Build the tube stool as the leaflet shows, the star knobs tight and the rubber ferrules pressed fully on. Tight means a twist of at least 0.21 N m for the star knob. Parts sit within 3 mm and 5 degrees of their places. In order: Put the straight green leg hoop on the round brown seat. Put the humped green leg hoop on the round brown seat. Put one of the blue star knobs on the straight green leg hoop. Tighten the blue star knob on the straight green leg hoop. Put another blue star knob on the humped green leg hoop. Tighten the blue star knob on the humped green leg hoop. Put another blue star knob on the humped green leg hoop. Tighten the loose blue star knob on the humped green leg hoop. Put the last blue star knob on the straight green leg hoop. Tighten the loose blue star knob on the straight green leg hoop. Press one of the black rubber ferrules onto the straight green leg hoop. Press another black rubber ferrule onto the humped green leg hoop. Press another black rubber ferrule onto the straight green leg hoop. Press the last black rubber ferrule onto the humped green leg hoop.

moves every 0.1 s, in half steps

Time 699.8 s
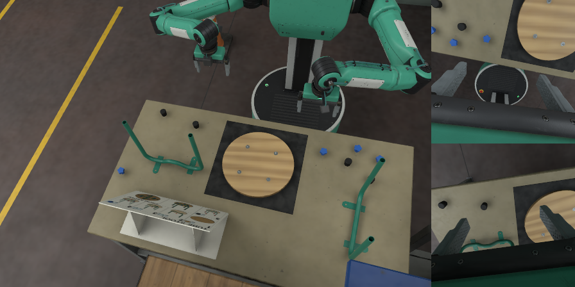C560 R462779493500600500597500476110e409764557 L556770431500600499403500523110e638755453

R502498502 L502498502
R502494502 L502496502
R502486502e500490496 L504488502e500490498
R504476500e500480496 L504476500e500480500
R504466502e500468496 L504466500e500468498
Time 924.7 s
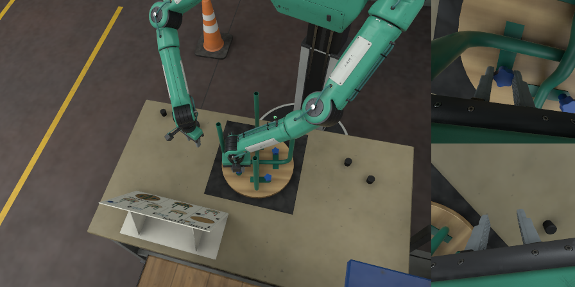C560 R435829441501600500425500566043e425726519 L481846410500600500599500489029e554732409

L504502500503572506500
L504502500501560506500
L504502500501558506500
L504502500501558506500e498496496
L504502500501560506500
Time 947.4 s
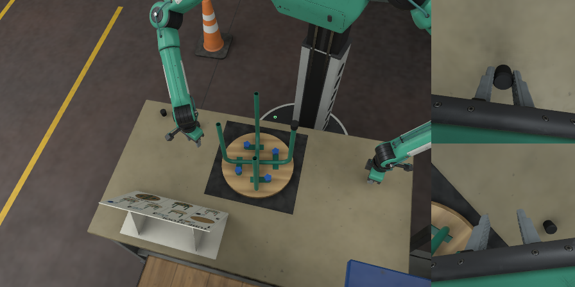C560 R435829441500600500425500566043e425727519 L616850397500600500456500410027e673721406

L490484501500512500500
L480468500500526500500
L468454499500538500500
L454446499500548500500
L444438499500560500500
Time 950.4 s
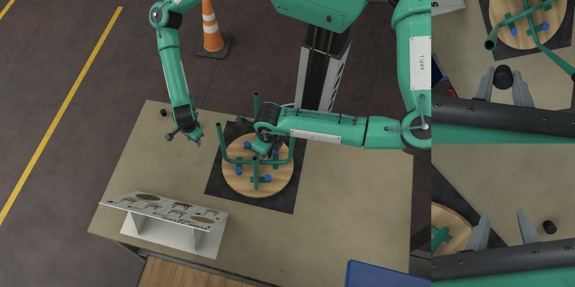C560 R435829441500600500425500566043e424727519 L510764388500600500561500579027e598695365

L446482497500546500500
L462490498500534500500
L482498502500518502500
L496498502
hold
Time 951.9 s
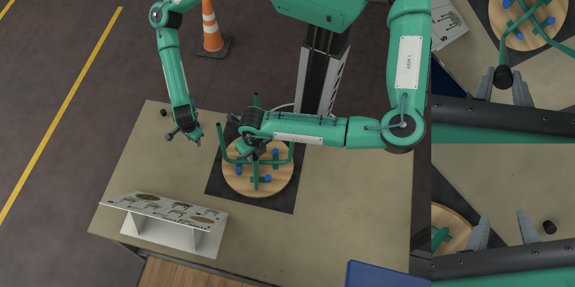C560 R435829441501600500425500566043e424726519 L499767387500600500583500556027e589696367

L502512502
L502510500
L504508500
L504506500
L502504500
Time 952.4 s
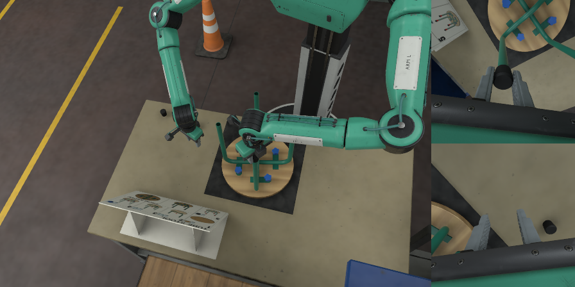C560 R435829441500600500425500566043e424726519 L499770387500600500583500556027e589698367

hold
hold
L502506500
L502512500
L502516500
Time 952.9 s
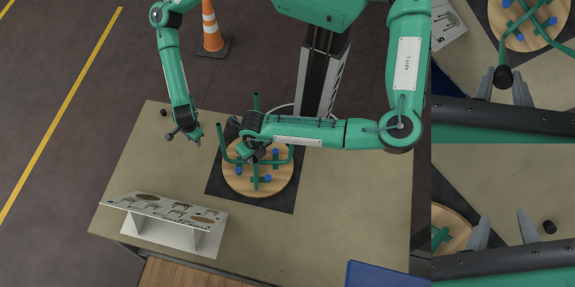C560 R435829441500600500425500566043e424726519 L499772387500600500583500556027e588698368

L502516500
L502514500
L502510500
L502512500
L502514500
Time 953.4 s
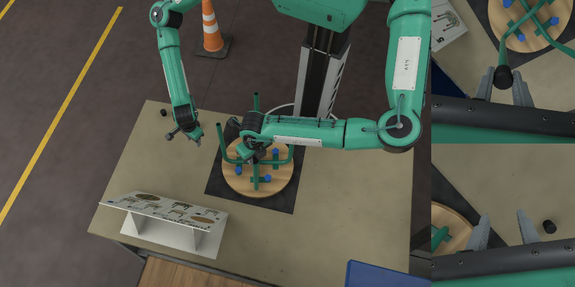C560 R435829441500600500425500566043e425726519 L499774387500600499583500556027e588699368

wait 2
L502510500
L502504500
L502498500
L502494500
hold
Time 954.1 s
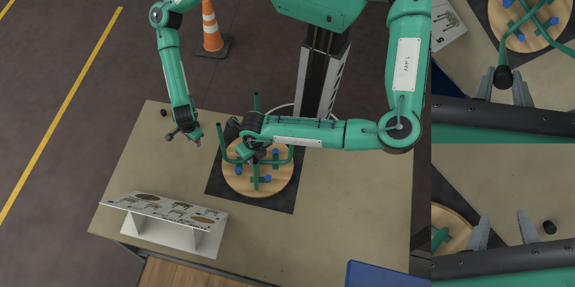C560 R435829441501600500425500566043e424727519 L499774387500600500583500556027e589699368

hold
L502494500500500500515
hold
hold
hold
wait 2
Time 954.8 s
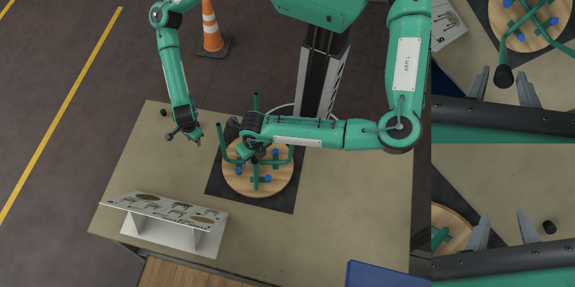C560 R435829441501600500425500566043e424726519 L499773387500600500583500556042e588699368

hold
hold
L504498500
hold
L504498500
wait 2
R486496519 L504476500
R468496537500498502500 L504454500
R450496559498494502500 L504446500500496500500
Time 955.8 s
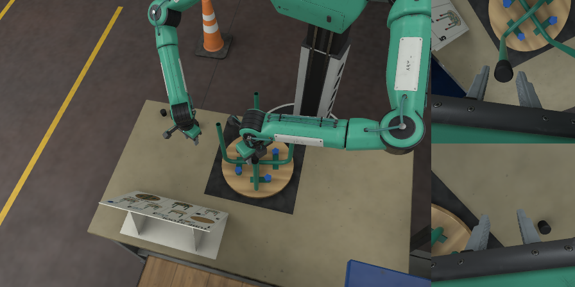C560 R431829445500600501424500565043e423725523 L499768387500600500583500556042e589697367

R440498575498490500500 L508452501500492498500
R431502590500490500500 L517454494500484500500e513474489
R430508598500492500500 L528454485500476500500
R428514599 L539456474500466500500
R428518599 L545456470500462500500
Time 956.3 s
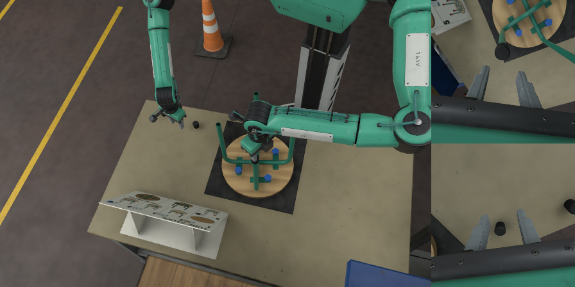C560 R415830465500600500420500560043e418717540 L503757385500600500574500568042e595691364

R428524599500504500500e496480540 L547464472500466498500
R430528598e499484532 L541474476500472498500
R433530592500506502500 L532486481500472500500
R438532582500506502500 L523492486500472500500
R452526564500508500500 L515496493500482500500
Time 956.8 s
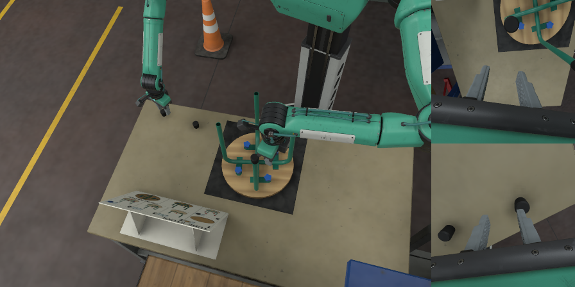C560 R394839492500600500422500563043e418714549 L513750378500600500548500588042e605688363

R469520545500508500500
R486510523500506502500
L504500500
hold
hold
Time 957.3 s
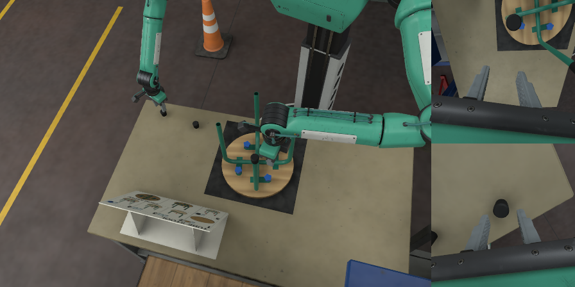C560 R390842498500600499425500566043e419715550 L514750377500600500546500589042e606688363

hold
hold
hold
R504496498
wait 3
R506518503
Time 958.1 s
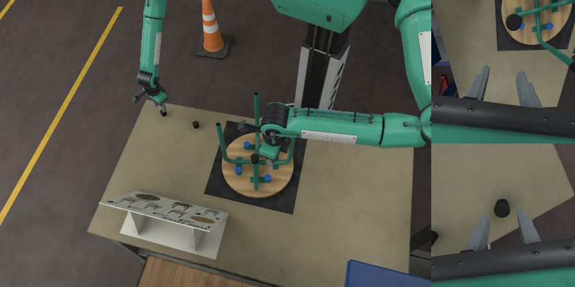C560 R390842498500600499425500566043e419715550 L514750377500600500546500589042e606688363

R510538503
R510542501502500498500
R504534498
R502528498
R502522500
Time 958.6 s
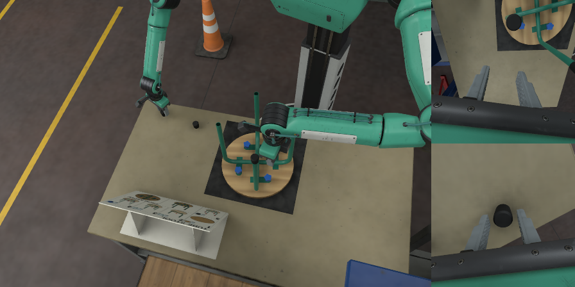C560 R391851498501600501425500566043e423723544 L514750377500600500546500589042e606688363

R502514502
R504508502
hold
R502500500
R502498500500500502475
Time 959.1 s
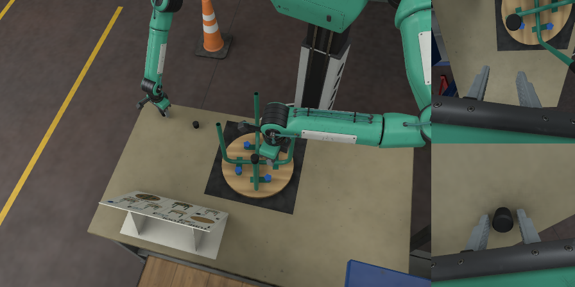C560 R391854498500600500425500566043e424725543 L514750377500600500546500589042e606688363

hold
hold
hold
hold
R502490500
R502482500
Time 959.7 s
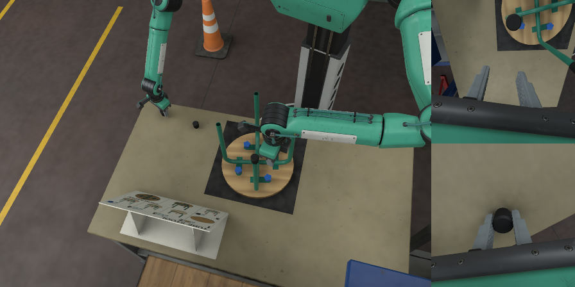C560 R391853498500600500425499566027e424725543 L514750377500600500546500589042e606688363

R502474500
R502472500
R502480500
hold
hold
hold
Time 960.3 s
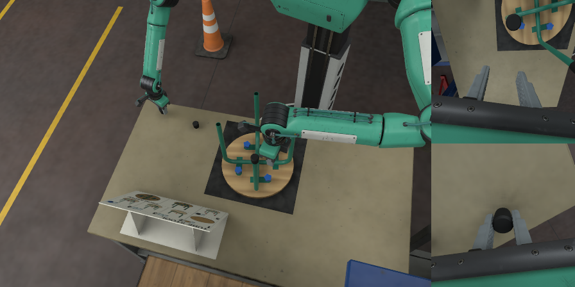C560 R391849498500600500425500566027e422721546 L514750377500600500546500589042e606688363

R511478491500504500500
R520456480500506500500
R533436467500510500500
R546426456500512500500
R557416447500514500500
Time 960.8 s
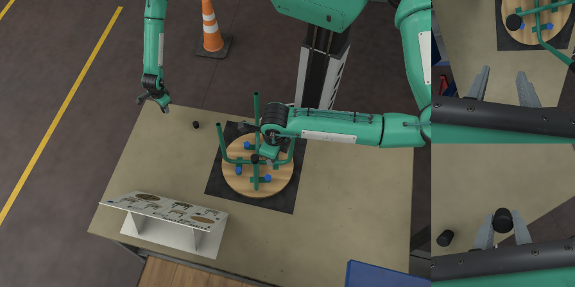C560 R397838492499600500430499571027e418714550 L514750378500600500546500589042e606688363

R564410444500516498500
R568410442500516498500
R568410440500516498500
R568412442500516500500
R568410442500516500500e487482485
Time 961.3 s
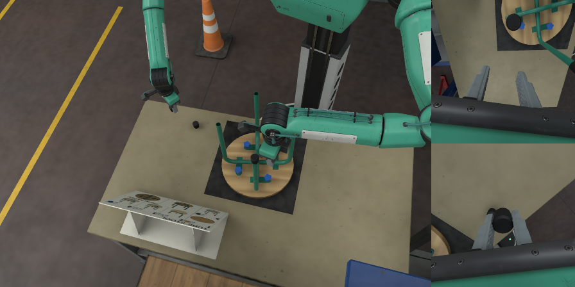C560 R414814476500600500441500581027e415706552 L514750377500600500546500589042e606688363

R568410442500516498500
R566410440500514498500
R566410440500514500500
R566408440500514500500
R566408440500514500500
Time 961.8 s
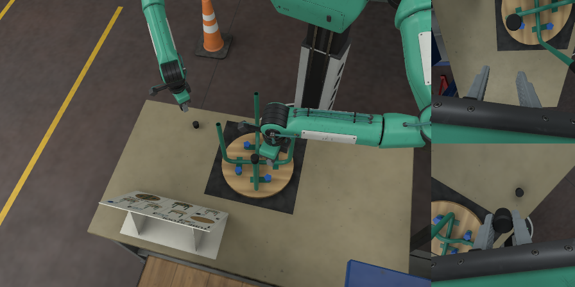C560 R430793462500600500451500587027e413704545 L514750377500600500546500589042e606688363

R566410438502514498500
R569416436502514498500
R571422433500512500500
R575430427500510500500e505516404
R578438423500510500500
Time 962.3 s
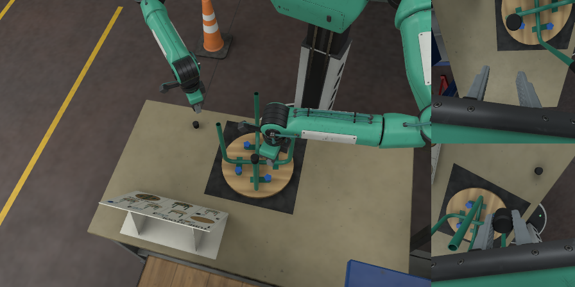C560 R449769442500600500463500593027e413708527 L514750377500600500546500589042e606688363

R576450423500508500500
R569462430500506500500
R556476443
R542486458
R524494478
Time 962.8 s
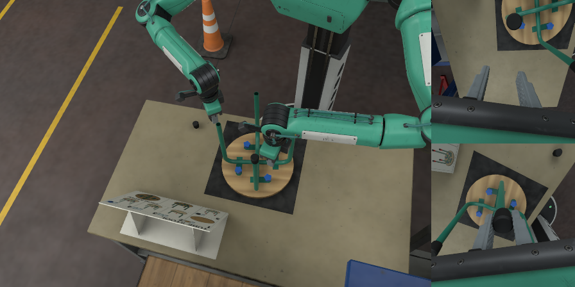C560 R465761425500600500468500595027e418712504 L514750377500600500546500589042e606688363

hold
hold
hold
hold
hold
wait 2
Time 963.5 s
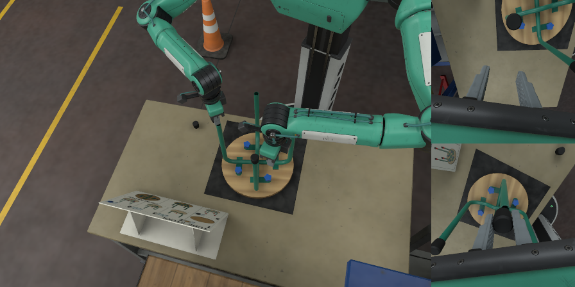C560 R466761424500600500468500595027e419713503 L514750377500600500546500589042e606688363

R500500502
hold
hold
R502498502
R504504504
R507516507
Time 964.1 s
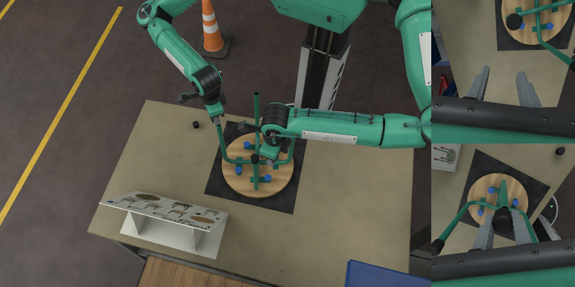C560 R466761424500600500468500595027e419713503 L514750377500600500546500589042e606688363

R509524507
R507522507
R506518505
R504518502
R502516502
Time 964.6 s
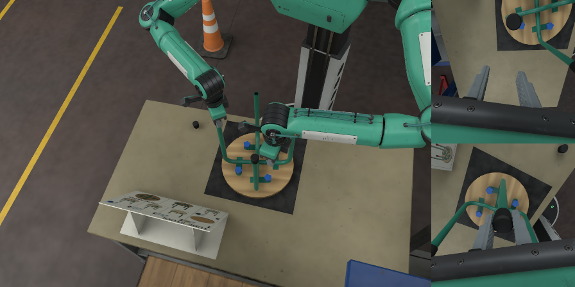C560 R468768425500600500468500595027e420715504 L514750377500600500546500589042e606688363

R502512502
R502510502
R502510502
R502506502
hold
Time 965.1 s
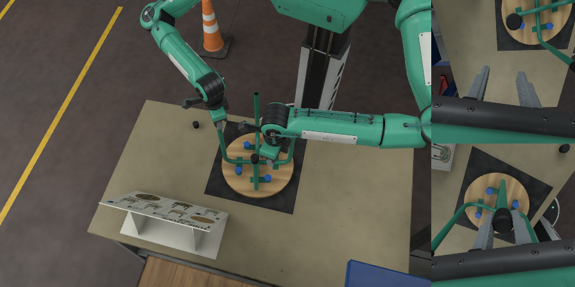C560 R468771425500600500468500595027e421717505 L514750377500600500546500589042e606688363

hold
hold
R500506500
R500514500
R502516502
R502516502
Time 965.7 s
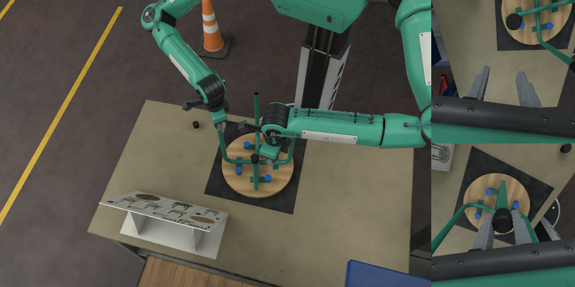C560 R468773425500600500468500595027e421717505 L514750377500600500546500589042e606688363

R500512502
R500510502
R500508502
R500508502
hold
hold
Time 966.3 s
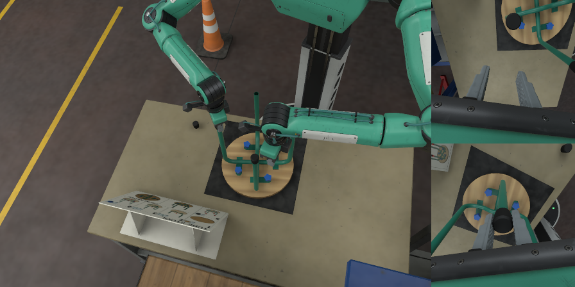C560 R468775425500600500467500595027e422718505 L514750377500600500546500589042e606688363

R500504502
R500500502
R500496502
R500494502
R500492502
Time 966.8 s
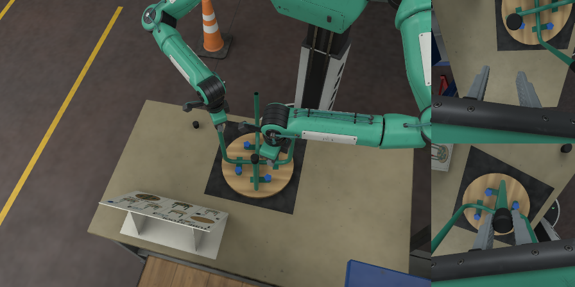C560 R468775425500600500467500595027e421718505 L514750377500600500546500589042e606689363

hold
hold
R500492502498502500515
hold
hold
hold
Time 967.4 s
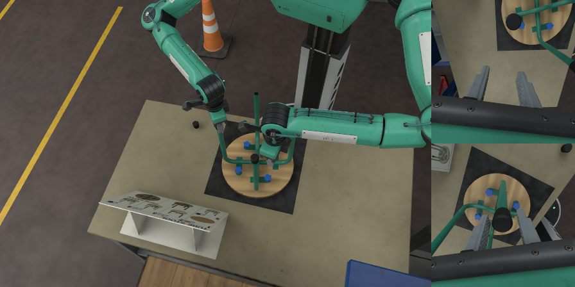C560 R468774425500600500468500595042e421718505 L514750377500600500546500589042e606688363

hold
hold
R502476502
R502452502
R498444504500498500500
R493452507502494500500
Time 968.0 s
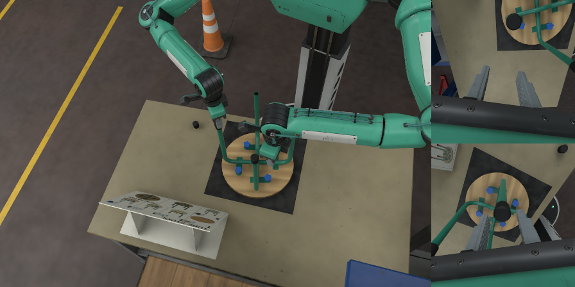C560 R467766426500600500468501595042e420715505 L514750377500600500546500589042e606688363

R482468520502492500500
R472482539500490500500
R460500562500490500500
R454516578500488500500e474474584
R451538586500484500500
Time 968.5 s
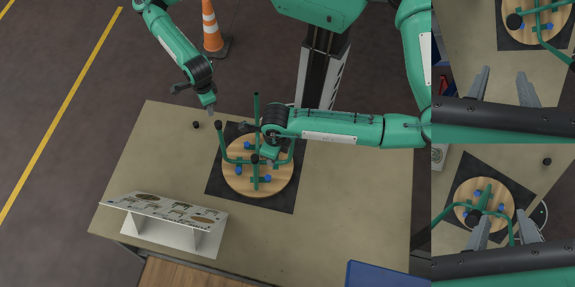C560 R459764437500600500459500591042e414709518 L514750377500600500546500589042e606688363

R454558584500482500500
R460576576500480500500
R467586567500478500500
R470596561500478502500
R470600557500482502500
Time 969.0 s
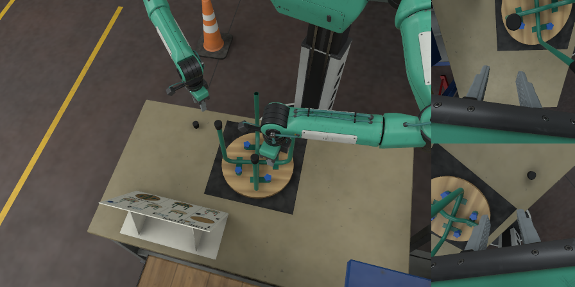C560 R447787458500600500441500581042e413707539 L514750377500600500546500589042e606688363

R471602553500486500500
R469602551498488500500e509510527
R469604547498492500500e511514515
R468606543500494500500e513524507
R470610539500494500500e516532500
